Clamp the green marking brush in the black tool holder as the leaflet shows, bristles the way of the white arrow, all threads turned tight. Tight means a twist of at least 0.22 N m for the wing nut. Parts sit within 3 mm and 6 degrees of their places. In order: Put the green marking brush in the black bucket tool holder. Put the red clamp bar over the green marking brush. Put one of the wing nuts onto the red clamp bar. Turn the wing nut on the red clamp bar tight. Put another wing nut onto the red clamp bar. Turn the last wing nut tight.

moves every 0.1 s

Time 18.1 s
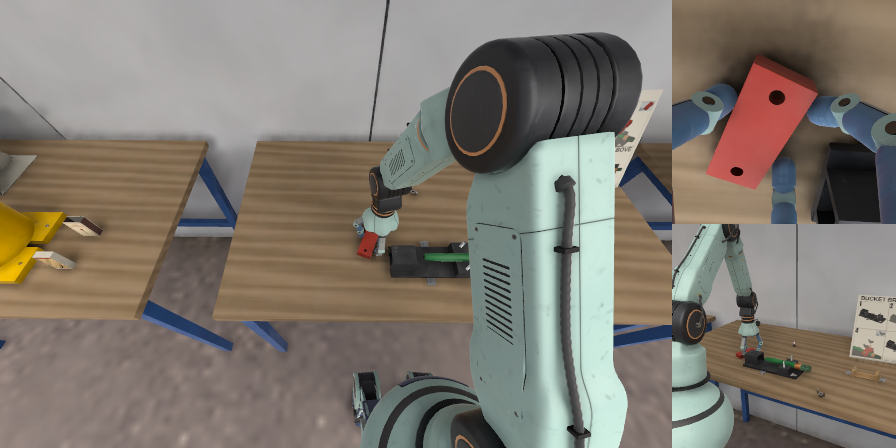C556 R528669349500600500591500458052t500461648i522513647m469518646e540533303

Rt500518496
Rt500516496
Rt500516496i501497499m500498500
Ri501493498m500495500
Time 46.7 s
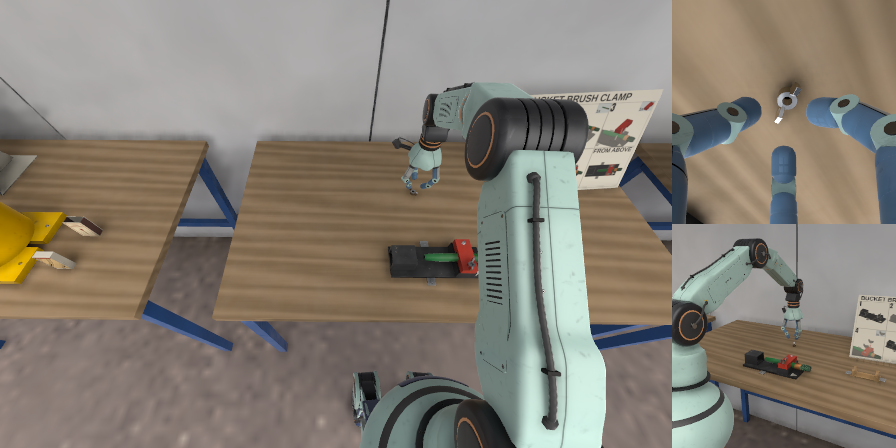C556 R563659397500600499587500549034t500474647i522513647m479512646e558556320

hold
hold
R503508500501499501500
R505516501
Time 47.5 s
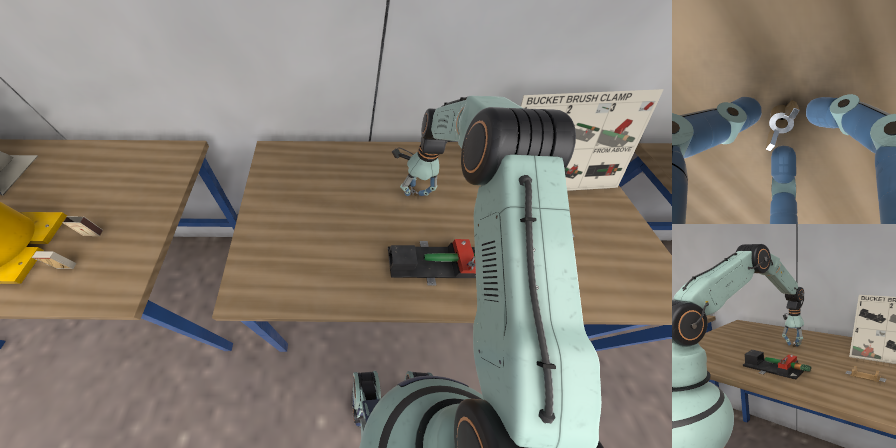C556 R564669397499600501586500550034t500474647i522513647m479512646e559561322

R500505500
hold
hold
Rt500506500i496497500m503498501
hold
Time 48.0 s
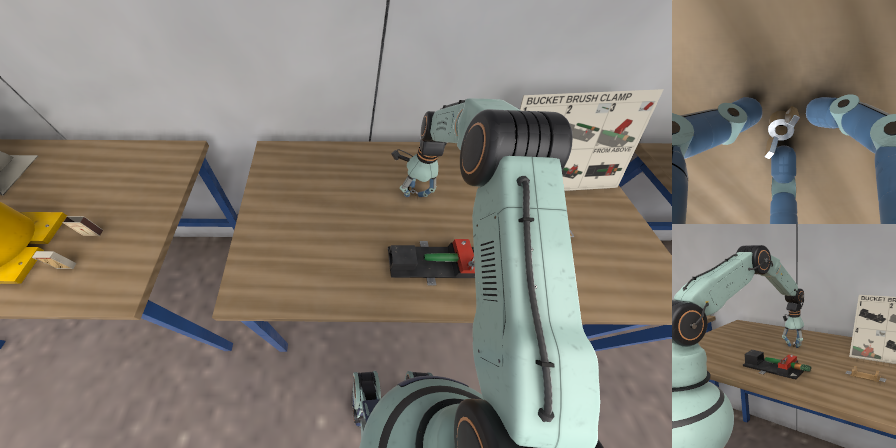C556 R564670397499600501586500550032t500476647i521512647m479512646e559562323

R501501500t500506500i496497500m504498500
Rt500506500i495497500m505497500
Rt500506500i495497500m505498500
Rt500506500i495497500m505498500
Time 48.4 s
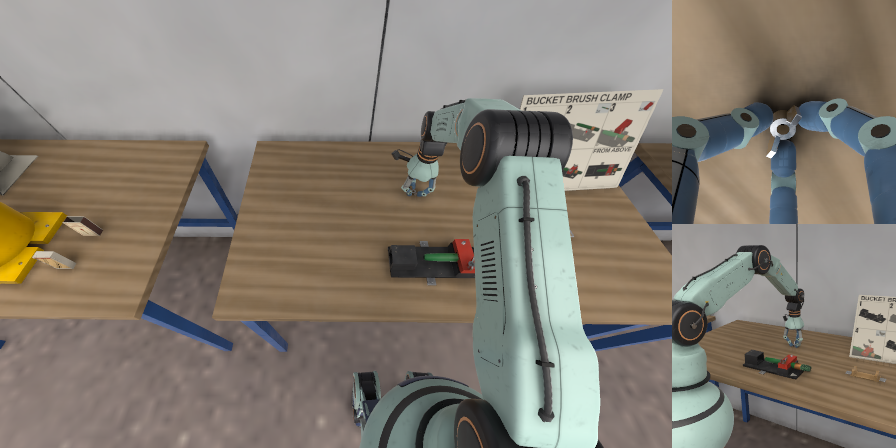C556 R565670397500600501586500550019t500484647i515509647m484509647e559562323

Rt500501500i495497500m505497500
Rt500500499i500500499m505497499
Rm506496499
hold
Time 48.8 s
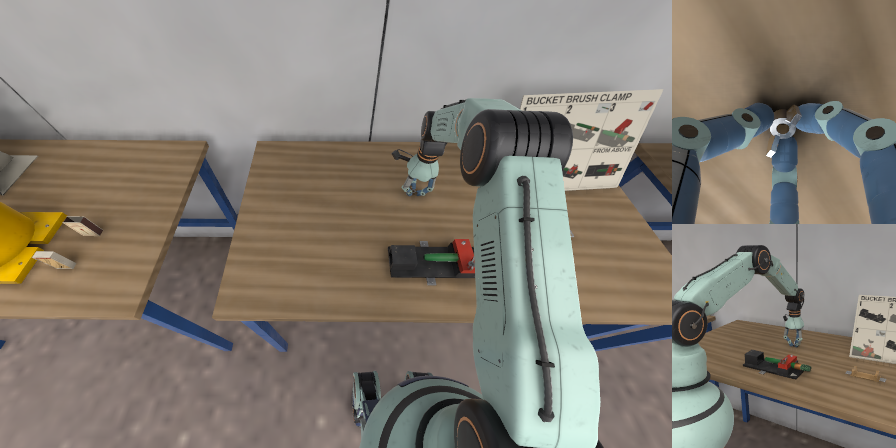C556 R565670397499600501586500550015t500483647i514508647m488507647e559562323

Rt500505498i494496498m504497498
Rt500509497i488492495m506496496
Rt500512495i485490492m510494493
hold
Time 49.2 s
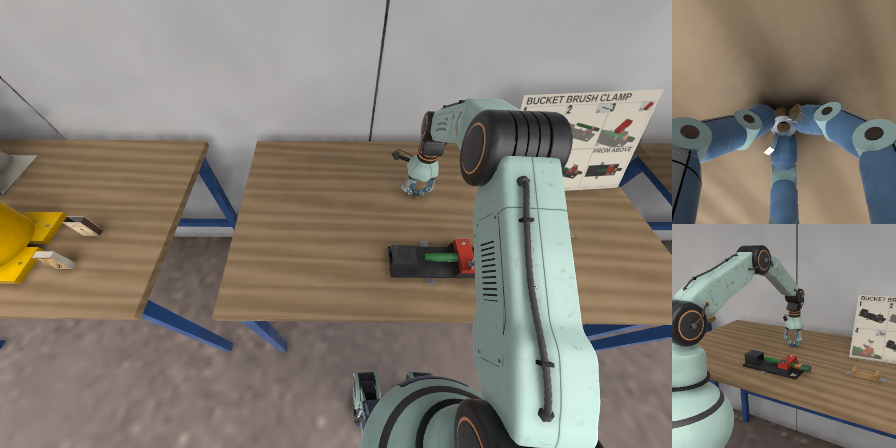C556 R565670397499600501586500550011t500485647i512508647m490506646e559562323

hold
Rt500510495i488491493m509496495
hold
hold
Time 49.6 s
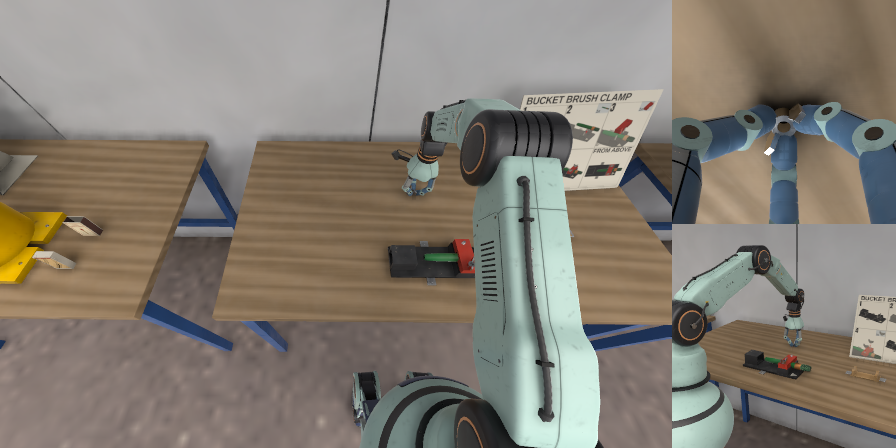C556 R565670397499600501586500550011t500485646i512508646m491506646e559562323

R500493500500498500500
R501484499500493500500
R503471492500484500500
R507464483499476500500i488490493
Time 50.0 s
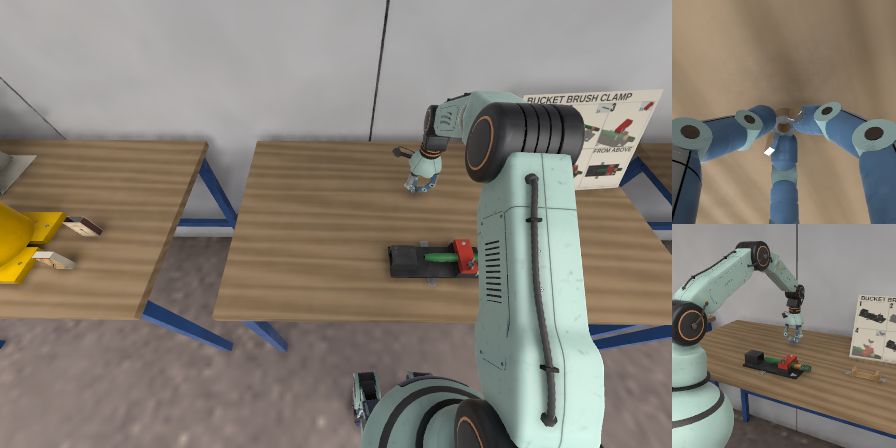C556 R565664395499600501579500561011t500485646i513508647m491506646e559556320

R513462470500470500500
R518467457500465500500
R521476447499463500500
R522486444499464500500
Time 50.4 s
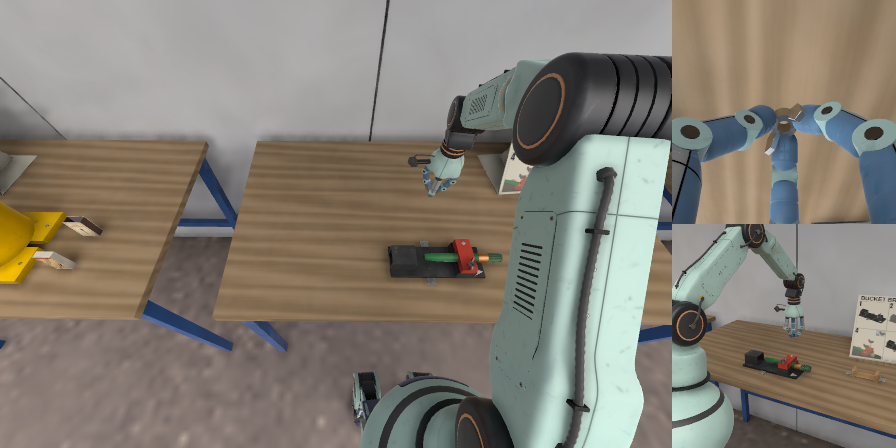C556 R573650379499600501540499592011t500485646i513508647m491506646e562537307

R523492443499464500500i488489492m509496495
R524496442499463500500
R523499444498465500500
R520500450498469500500
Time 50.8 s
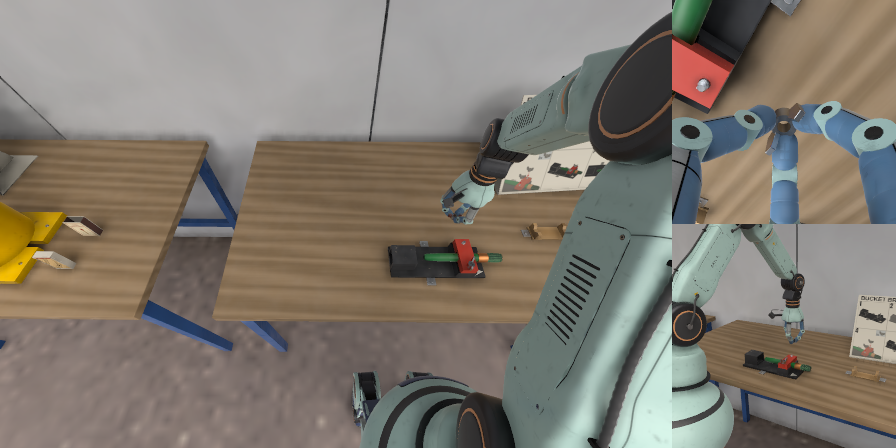C556 R583648354499600501488499599011t500485646i513507647m491506646e565524294

R515500462499476500500
R510500475499484499500t501510495m508497496
R505500488499492499500
hold
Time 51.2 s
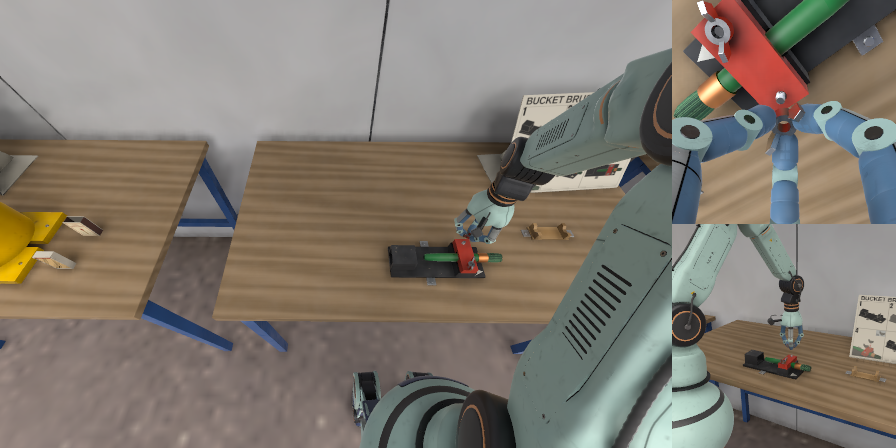C556 R588648342500600500462500593011t500485646i513507647m491506646e567520288

hold
hold
R501507500
R502513501
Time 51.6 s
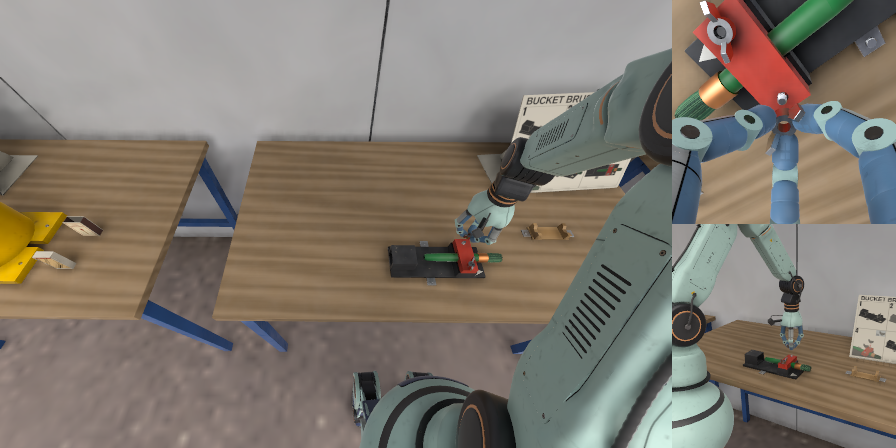C556 R588649342500600500462500593011t500485646i513507647m491506646e567521288

R501515501499500501500t501510495m507497497
R500513500
R500511500
R500508500
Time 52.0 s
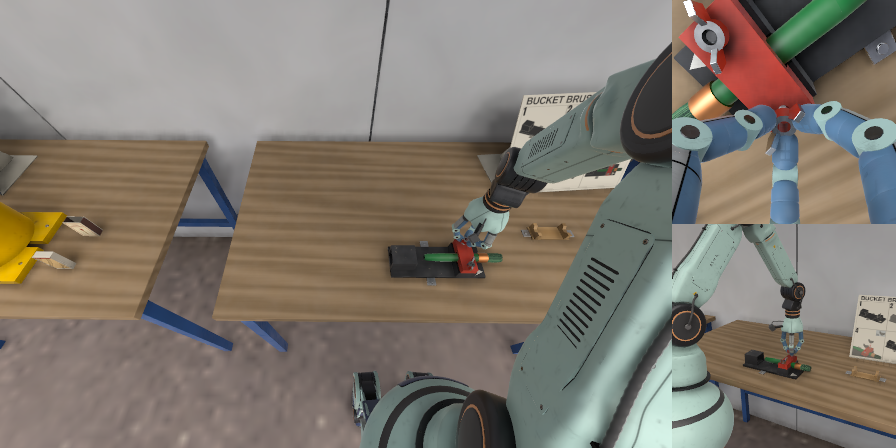C556 R588655342499600499462501593011t500486646i513507647m491506646e569524292

R500504500
hold
hold
R500501500500524500500
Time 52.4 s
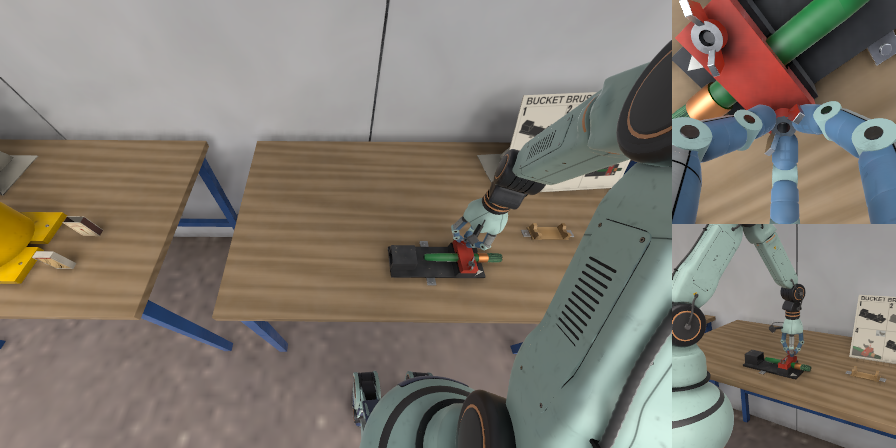C556 R588655342499600499467501594011t500485646i513507646m491506646e569524293

R500501499500547499500
R500501499500554499500
R500501499500555500500t501511495i487490492m506496496
R500501499500556500500
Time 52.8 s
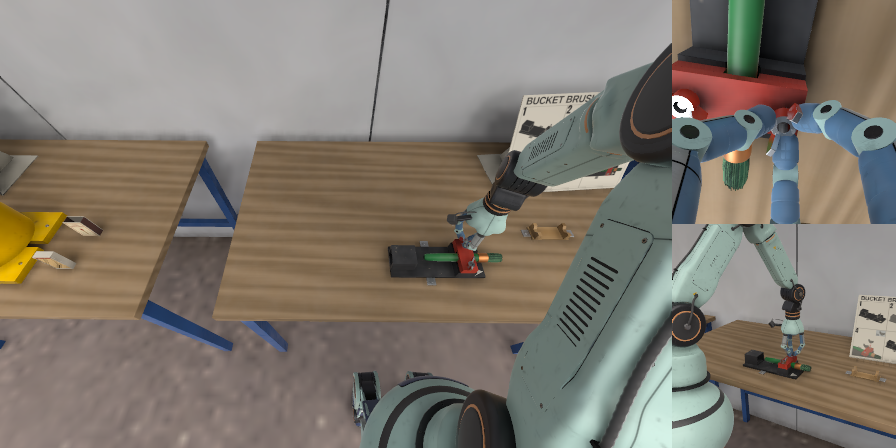C556 R589655342499600500545501589011t500485646i513506646m491507646e569524292

R499501499500553500500
R499501500500533500500
R499501500500512500500
hold
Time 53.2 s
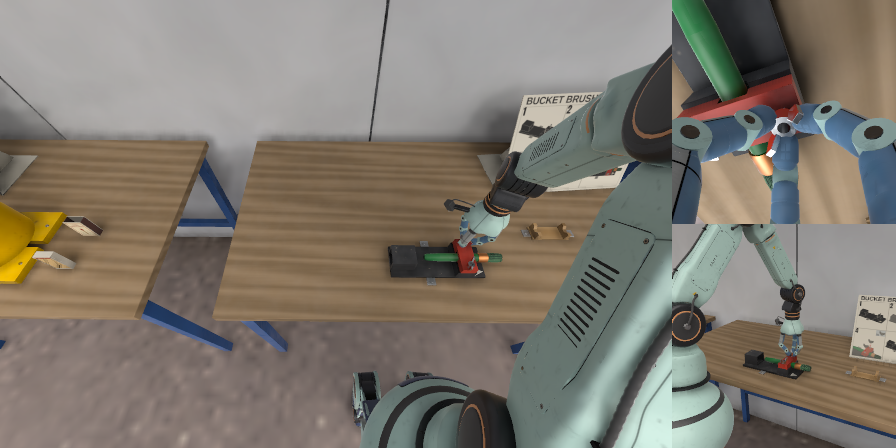C556 R589655341499600500576501565011t500486646i513507646m491507646e569524292

hold
R500500502500500499500t501508497i490492495m505497498
R501498503t500503499i497497498m502499499
R504495506t500499500i501501500m499501500
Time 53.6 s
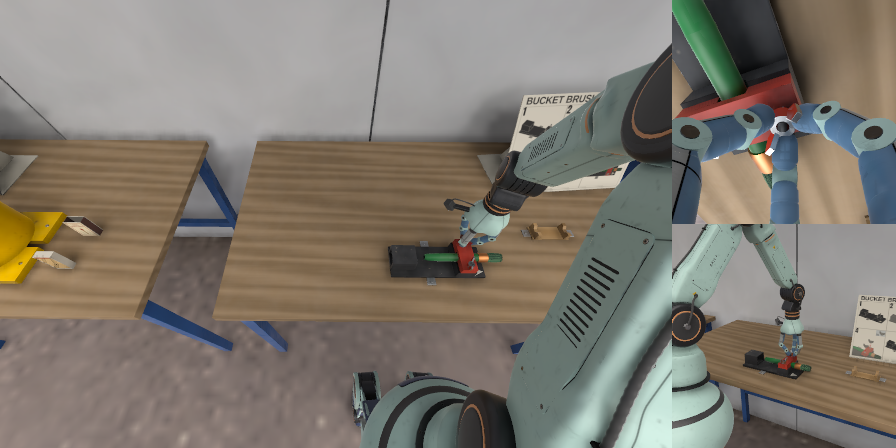C556 R589655342499600500576501565013t500484647i513507647m490507646e569524292

R506492508t500498499i503502500m498502500
R505493507t500498498i505503500m495503500
Rt500489497i514508500m484509500
Rt500486498i512508500m485508501
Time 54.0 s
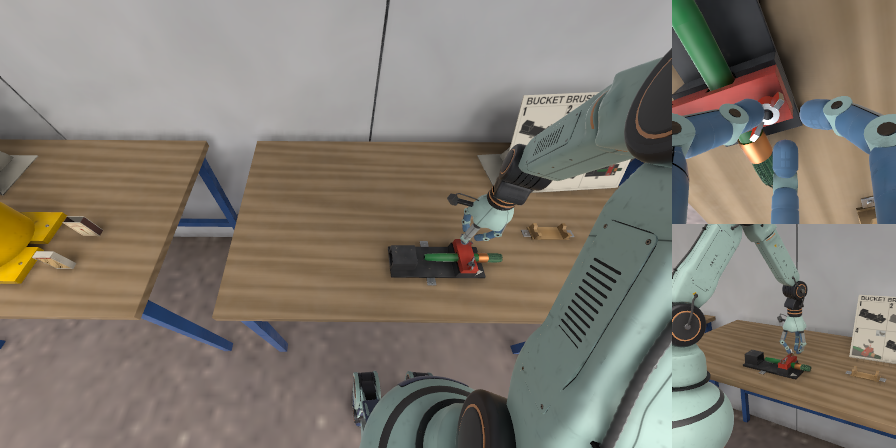C556 R590653344499600500576500565033t500473646i521512646m481512646e569524292

Rt500489500m488506501
Rt500498500
R499500502t500502501
R497500511
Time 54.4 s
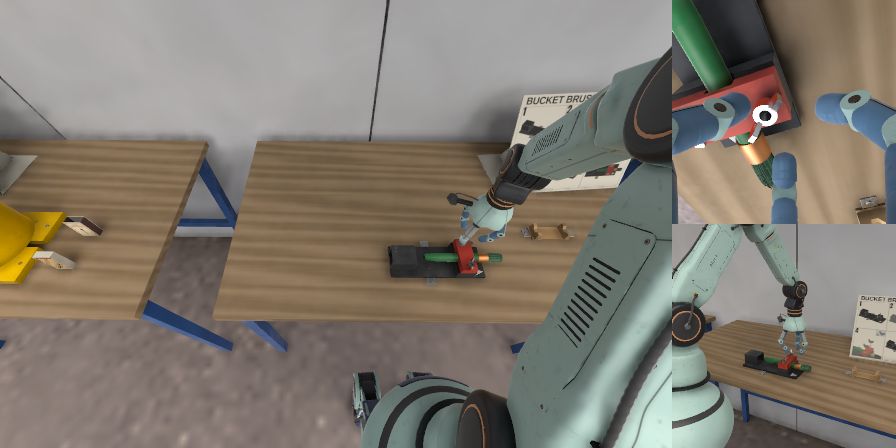C556 R590653345500600500576500565048t500468646i527516646m473516647e569524292

R496499520m499500500
R506500520
R518500515
R524500503
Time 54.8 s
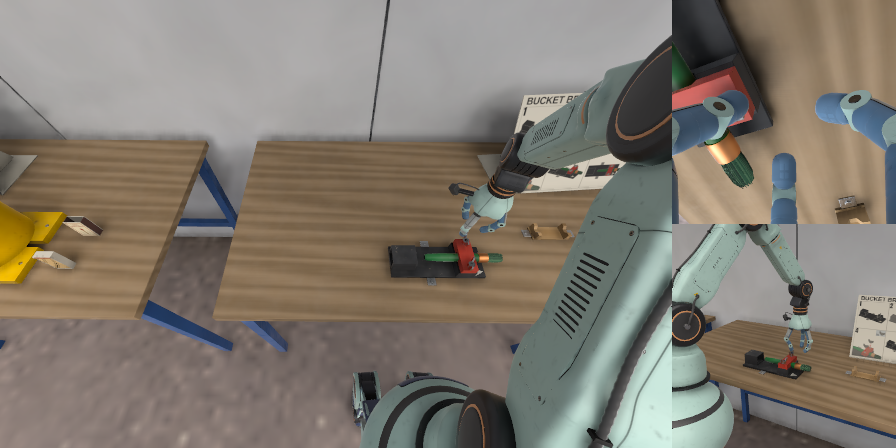C556 R594653352499600500576501565049t500465647i527516646m472516647e571527296

R523500491t500503499
R514500480500500499500t500504499
R501501475
R488500478
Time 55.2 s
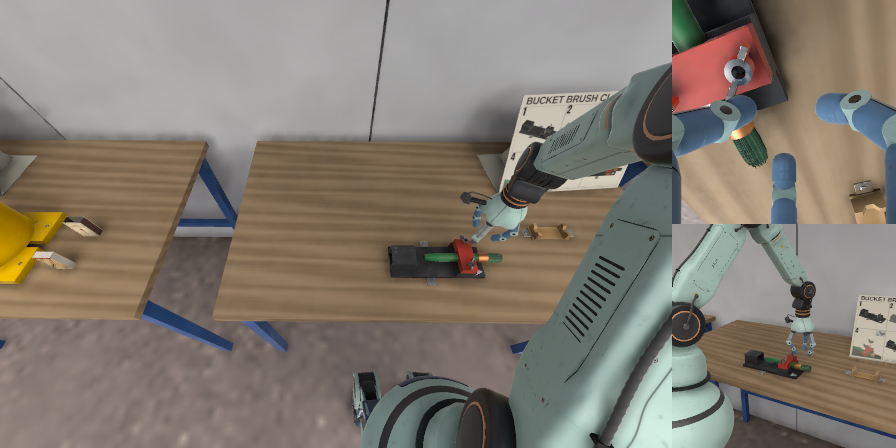C556 R598653344500600500577500564045t500472646i527516646m472516647e573525293

R479500486t500498500
R476501500t500496501
R479500513t500495501
R490500522t500495501
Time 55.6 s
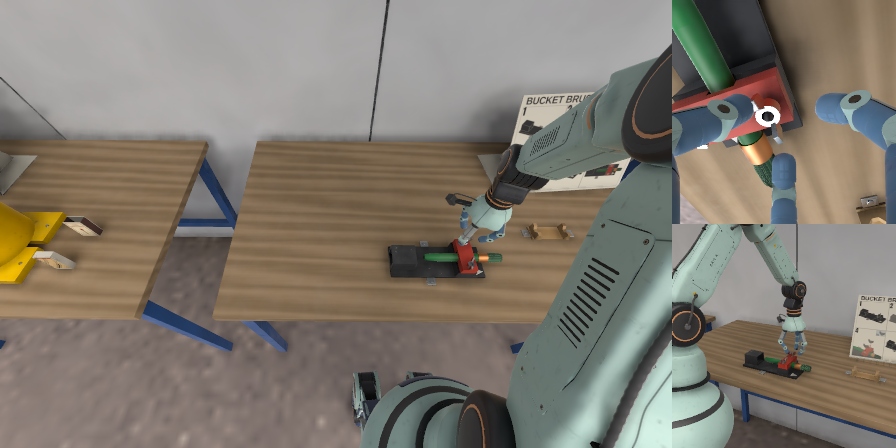C556 R589653345500600500576500565048t500468646i527516646m472516647e569524292

R501500525
R514501520t500499500
R522501510t500501500
R524501496t500503500
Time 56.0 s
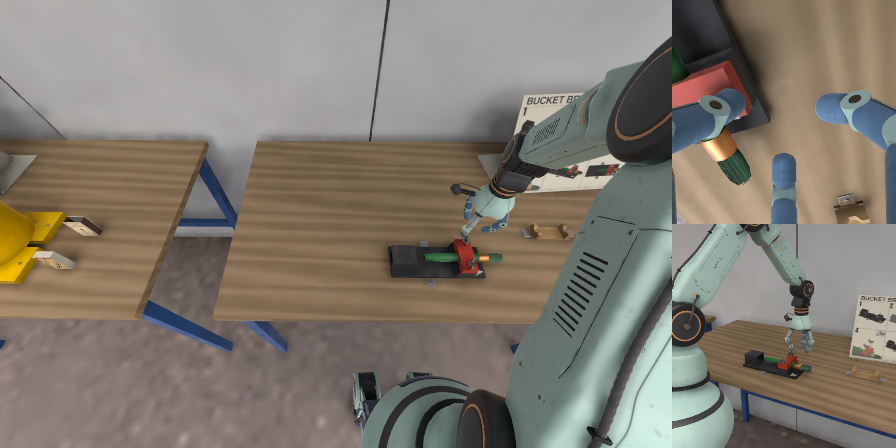C556 R596653352500600500576500565051t500463647i527516646m472516647e571528296

R519500485t500505499
R508500477t500506499
R495500474
R483500481
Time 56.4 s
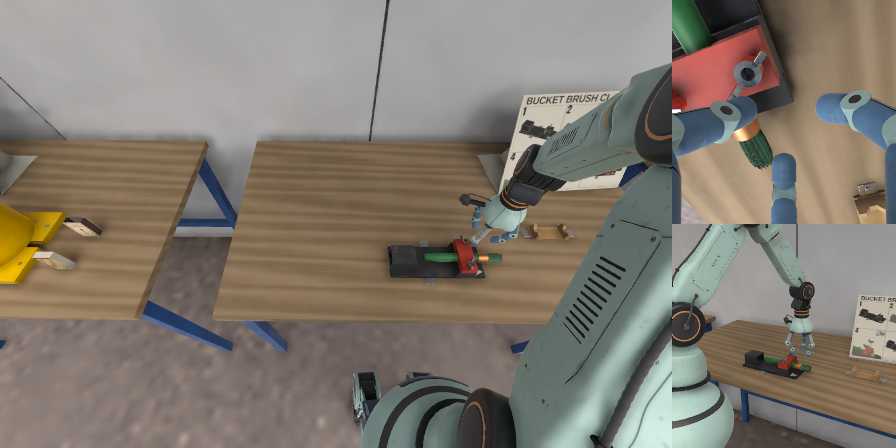C556 R597653343500600500577500564045t500472646i527516646m472516647e572525292

R476500493
R477501506t500496501
R483500518t500495501
R496500524t500495501
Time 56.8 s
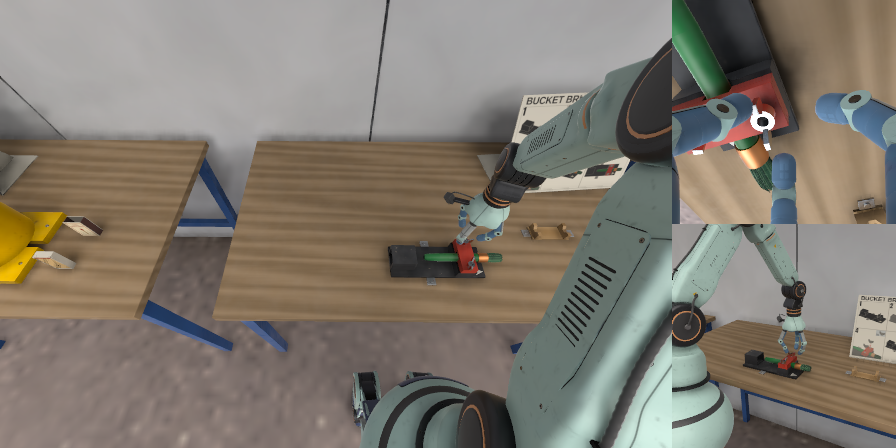C556 R589653347500600500576500565048t500467647i527516646m472516647e568524293

R508501524
R519501515
R524500503t500503500
R521500490
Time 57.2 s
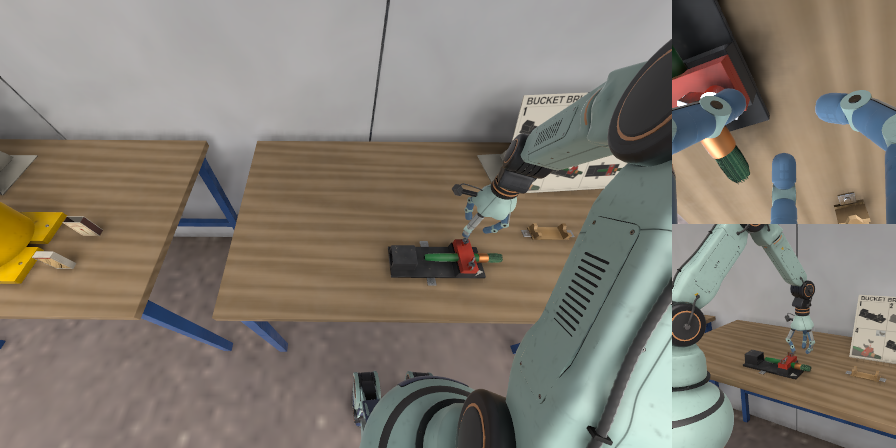C556 R597653351500600500577500564050t500464648i527516646m472516647e572528296

R515500480t500505499
R502500475t500504499
R490500477
R479501487
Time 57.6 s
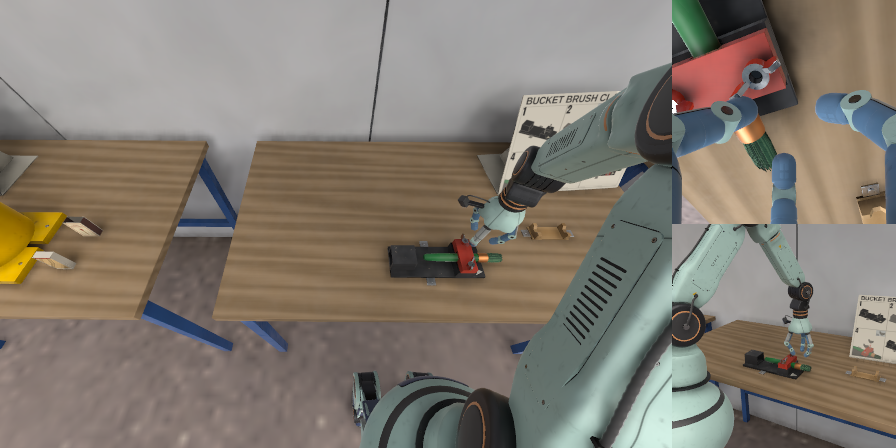C556 R596653342500600500577500564045t500472646i527516646m472516647e572524292

R475501499t500497501
R479501512t500495501
R488500522t500495501
R502500525
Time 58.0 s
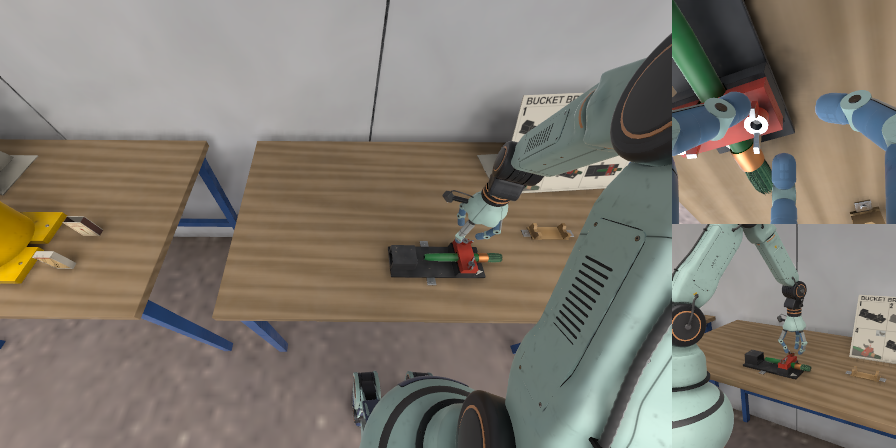C556 R589653348500600500576500565049t500466647i527516646m472516647e569525294

R514500521t500499500
R522500510t500502500
R525501497
R519501484t500505499
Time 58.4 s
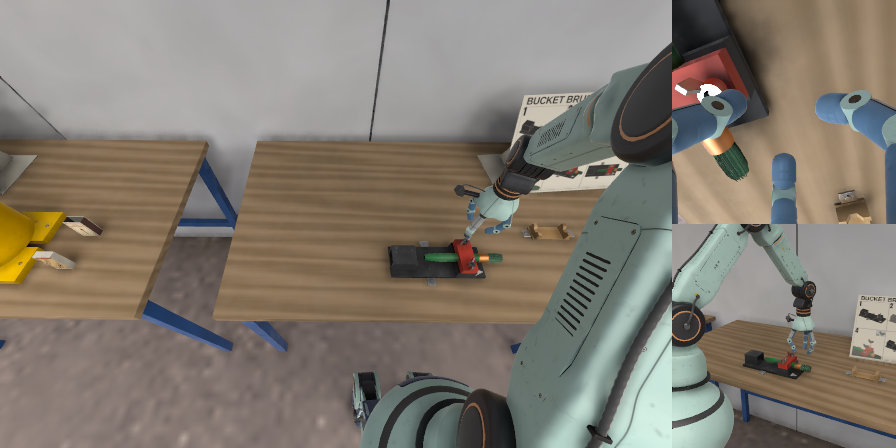C556 R598654350500600500577500564049t500465647i527516646m472516647e572528296

R509500476t500505499
R495500475
R483500481
R477501494
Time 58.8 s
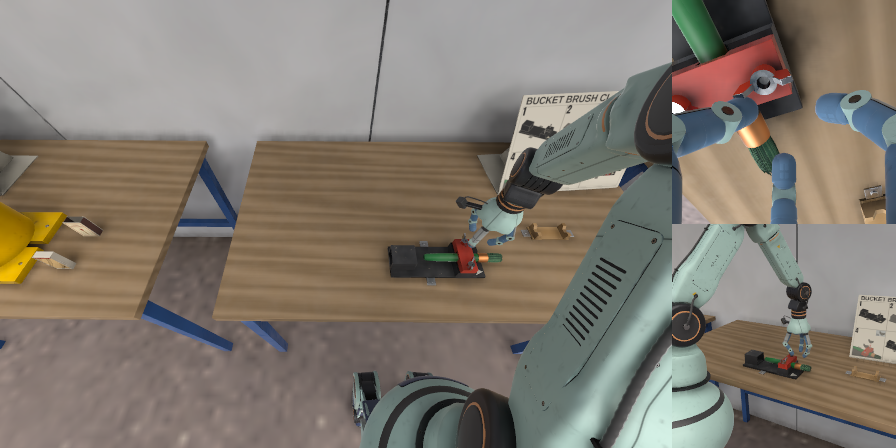C556 R594654342500600500576500564045t500472646i527516646m472516647e571524292

R476501506t500496501
R484500518t500495501
R495500524t500495501
R508501523
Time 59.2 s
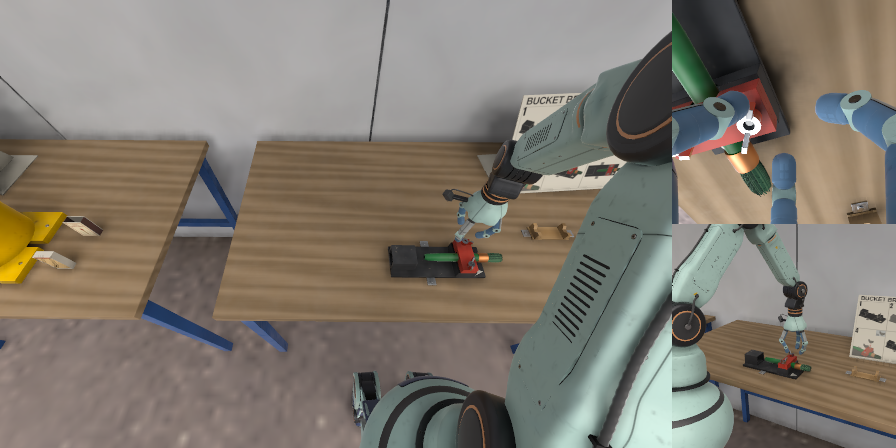C556 R590654349500600500576500565050t500465647i527516646m472516647e569526294

R519500516
R523500503t500503499
R523500491
R514501480t500505499
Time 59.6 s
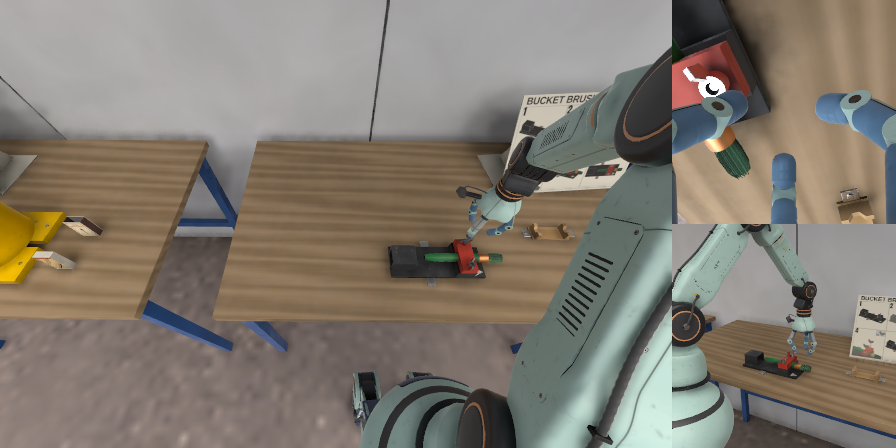C556 R599654349500600500577500564049t500467647i527516646m472516647e573528295

R502501475t500505499
R489500477
R479500486
R478500501t500496501
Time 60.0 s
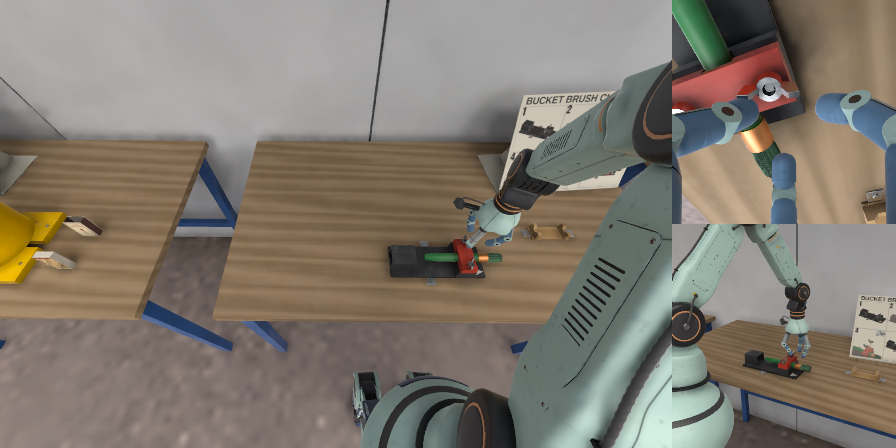C556 R593654342500600500576500564045t500473645i527516646m472516647e571524292

R481501510t500495502
R486504504500503500500t500495502
R491506494500506500500t500496501
R496504492t500498500
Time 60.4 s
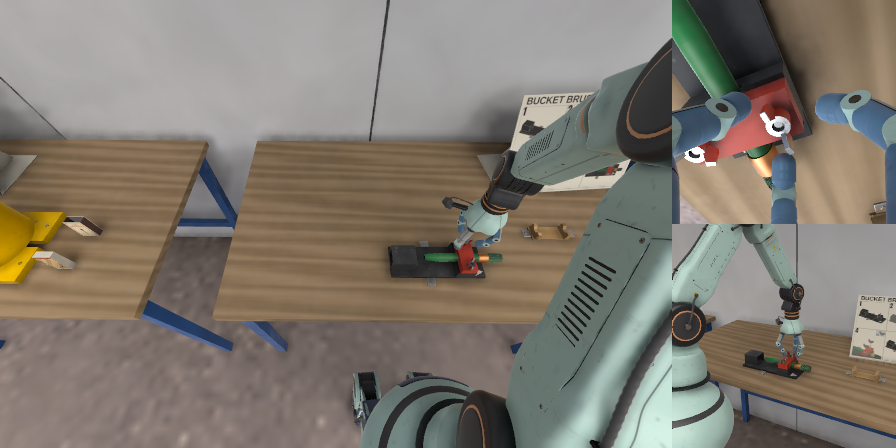C556 R588656342501600500580500561048t500467647i527516646m472516647e568524292

Rt500500499
Rt500501500
hold
Rt500506500i495497500m505497500
R501501501t500513500i490494500m511494500
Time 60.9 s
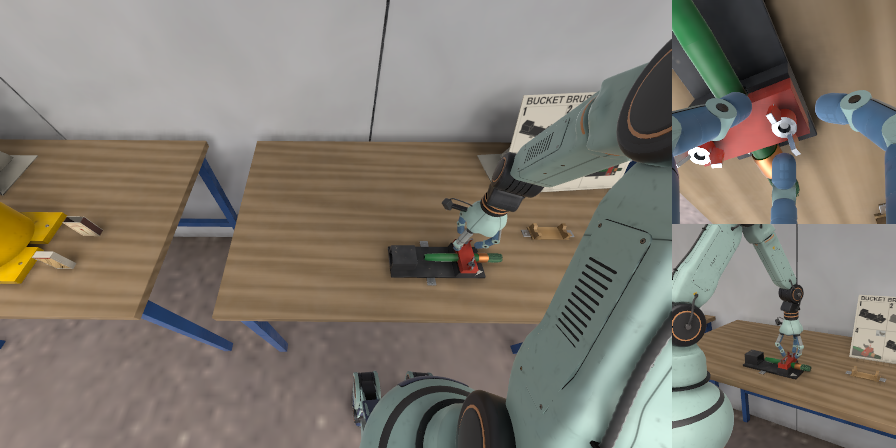C556 R588656341500600500580500561046t500469647i526516646m473515647e568524292

Rt500513500i490494500m511494500
Rt500506500i496497500m505497500
Rt500509496i489493495m512493494
Rt500518491i478487487m523487486
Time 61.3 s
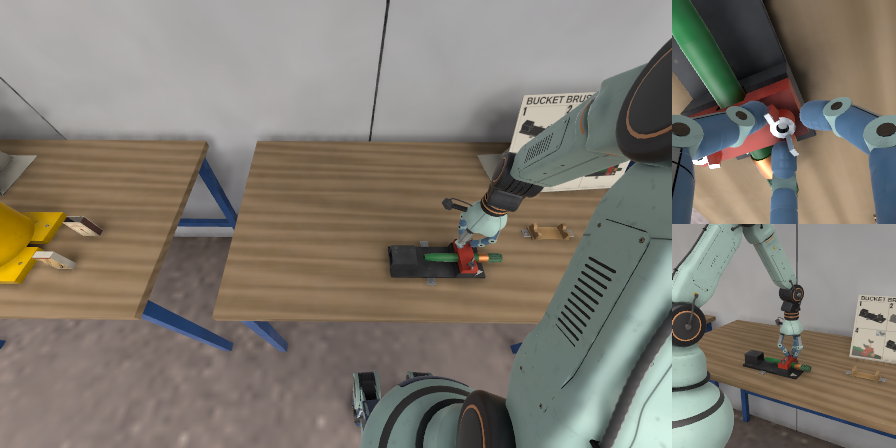C556 R588656342500600500580500561022t500481646i517509646m484509646e568524293

Rt500514493i483490491m518490490
Rt500512494i485492491m515493491
Rt500510495i489493494m511497495
Rt500511495i488492493m512496494
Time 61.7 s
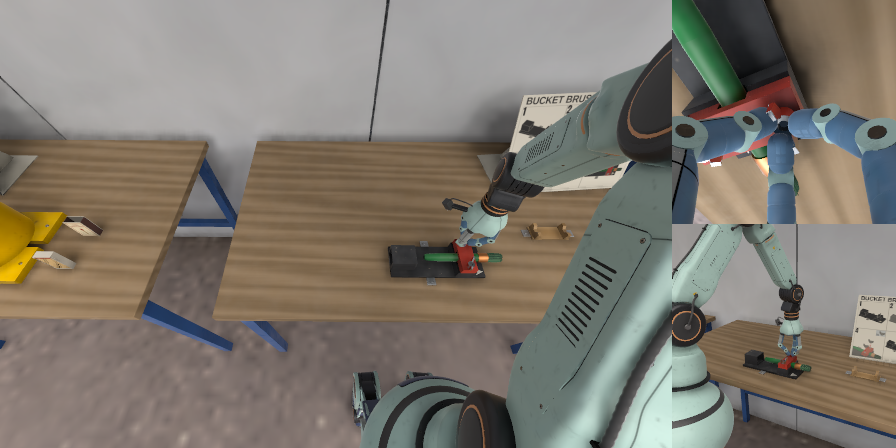C556 R588656342500600500580500561008t500486644i510506643m490503642e568524293

R500501501500502501500t500512494i487491492m513496493
R500501501500512501500t500513493i485490491m514495492
R500502501500523500500t500514493i484490490m516494492
R499502501500533500500t500513494i486491492m514495493
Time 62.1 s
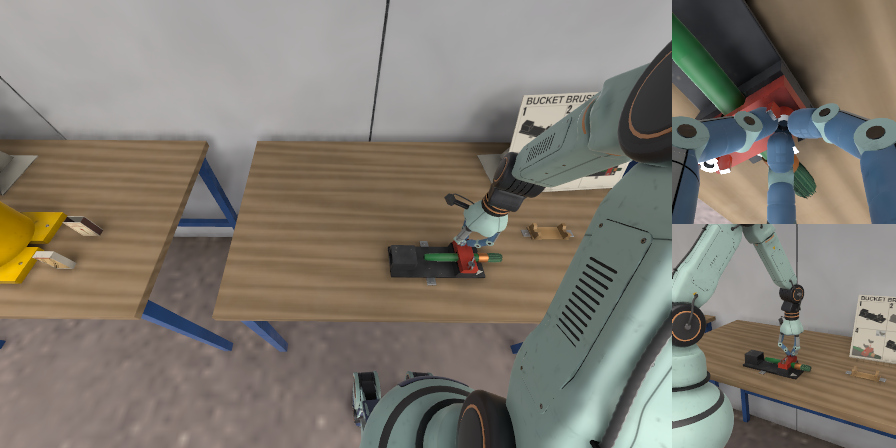C556 R588656342500600500592500540007t500487644i510506643m491503643e569524293

R499502501500539500500t500511495i488491493m512497494
R500502502500541500500t500508496i490492494m510498495
R500502502500541500500t500506497i492495496m507498497
R500502502500537500500t500504498i495497497m504499498
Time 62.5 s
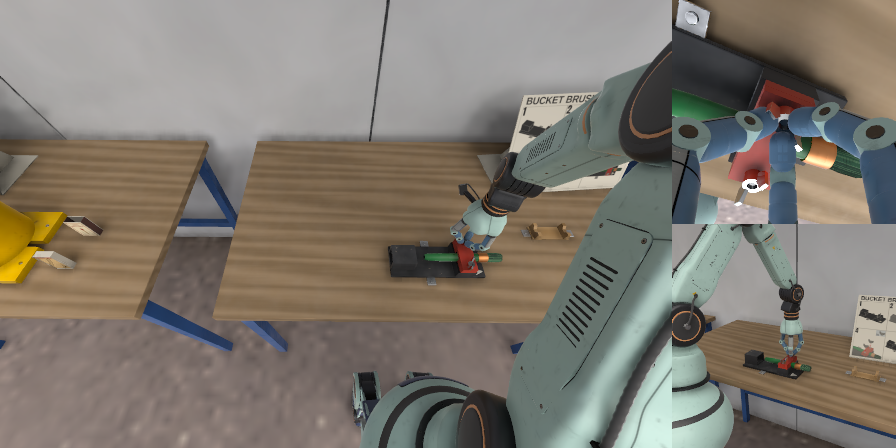C556 R588656341500600500598500482007t500487645i511506644m492504643e569524293

R500502503500531500500t500503498i496498498m502500499
R501502503500529500500t500502499i497500499m500501500
R501502503500528499500
R502502504500529499500t500503499i494499499m501499500
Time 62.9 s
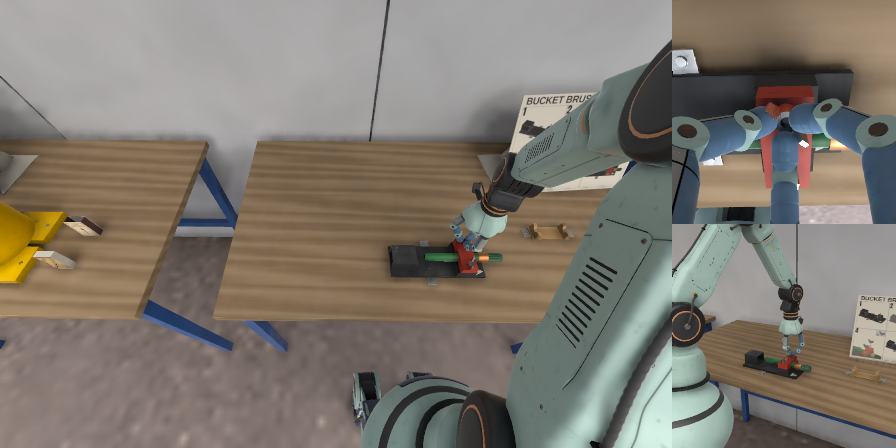C556 R588656341500600499582500443009t500486645i514505644m493505643e569524293

R503502504501528500500t500504498i493499498m502498499
R503502504501521500500t500505498i492499498
R504502504500514500500t500504498
R504502504500511500500i492500498m500500501
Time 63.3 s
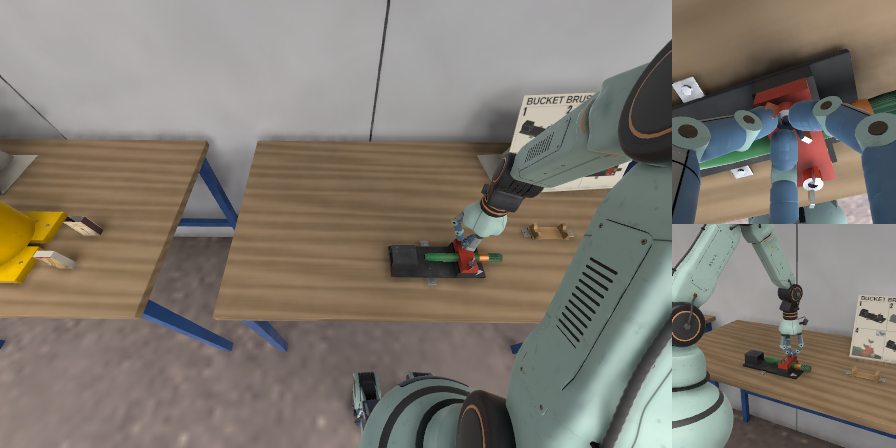C556 R588655341500600499564500423008t500486645i515504644m494503642e569524292

R504503504501511500500t500503499i493501499m499501501
R505503504501511500500m498501501
R505503504500511500500t500502499i494502499m498501501
R501501501500500500500t500501499i494503500m497501501
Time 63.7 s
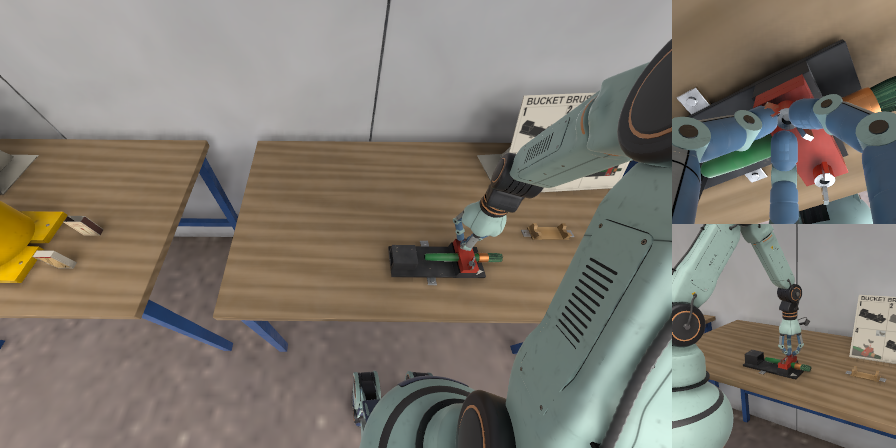C556 R587655341500600500554500416010t500486645i516503644m492504643e569524292

R502501501m498501501
hold
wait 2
Ri495501499
R502501502t500499500i497502500m497502501
